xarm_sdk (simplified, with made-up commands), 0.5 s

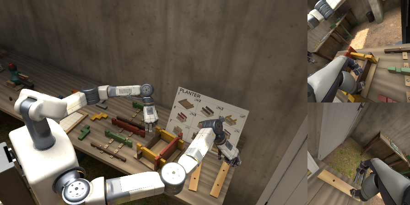R 748 -363 996, 0 1 -100, 41 -91 0, 54, tips 15 12 124, 24 81 125, 6 81 125, -10 40 66, -22 39 59. L 573 59 969, -3 -1 -100, 43 90 -2, 24, tips 15 -27 124, 24 -66 126, 7 -66 125, -10 -41 66, -22 -39 59. Base. Camera -14 -735 1994, 47 60 -64, 80 -60 2
right.set_servo_cartesian([747.6, -362.7, 995.5, -179.8, -0.3, 24.2])
right.set_gripper_position(475)
right.move_thumb(14.5, 12.5, 124.1)
right.move_index(23.6, 81.1, 125.4)
right.move_middle(6.0, 81.2, 124.8)
right.move_ring(-9.9, 40.2, 65.8)
right.move_little(-21.5, 39.3, 59.5)
left.set_servo_cartesian([572.6, 58.8, 968.8, -179.0, -1.4, 154.7])
left.set_gripper_position(214)
left.move_thumb(15.1, -27.0, 124.5)
left.move_index(23.8, -66.3, 125.8)
left.move_middle(6.7, -66.0, 124.9)
left.move_ring(-10.0, -40.5, 65.6)
left.move_little(-21.6, -39.2, 59.5)
base.move(0.0, 0.0, 0.0)

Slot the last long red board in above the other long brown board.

right.set_servo_cartesian([747.7, -362.9, 995.7, -179.8, -0.3, 24.2])
right.set_gripper_position(478)
right.move_thumb(14.7, 12.2, 124.1)
right.move_index(23.6, 81.3, 125.5)
right.move_middle(6.0, 81.3, 124.9)
right.move_little(-21.0, 39.7, 58.8)
left.set_servo_cartesian([555.0, 146.3, 942.0, -179.7, -0.7, 132.5])
left.set_gripper_position(215)
left.move_thumb(14.8, -26.4, 124.5)
left.move_index(23.8, -66.2, 125.8)
left.move_ring(-10.1, -40.8, 65.0)
left.move_little(-21.3, -39.2, 59.5)
